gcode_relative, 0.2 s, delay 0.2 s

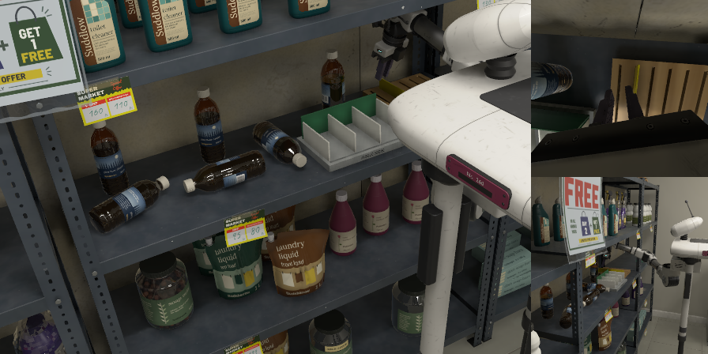R 879 -249 1090, 29 10 -95, 29 -96 -1, 21. Base. Camera -581 787 1881, 78 -32 -54, -44 -89 -10

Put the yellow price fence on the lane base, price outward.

G91 G1 X3.7 Y-7.8 Z-5.4 A0.0 B2.2 C-4.2 S21.3
